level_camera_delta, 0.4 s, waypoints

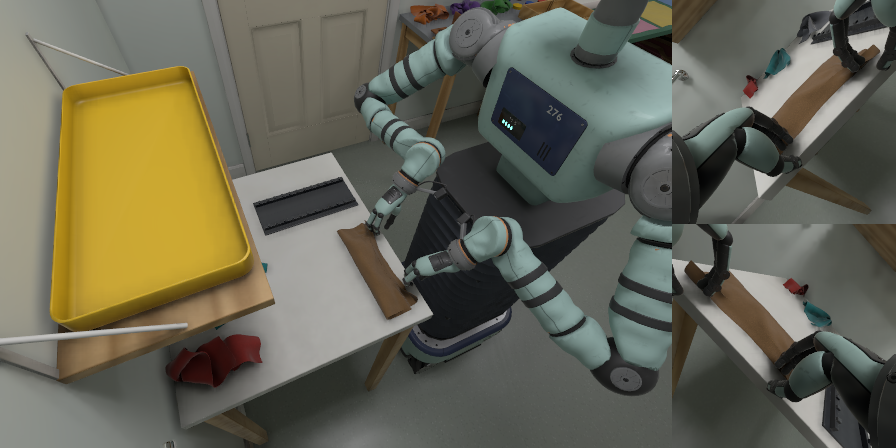R 136 686 497, -4 99 -13, -85 -10 -52, 18, tips 12 24 104, 18 55 105, 3 55 105. L 203 686 358, -12 99 6, 95 10 28, 19, tips 13 -23 105, 18 -55 106, 3 -55 105. Base. Camera 709, 2 80 59, 100 -3 0

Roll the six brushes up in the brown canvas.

R506473483487505498521t500489500i500510500m500511500 L489473506510495508520t500510500i500491500m500491500
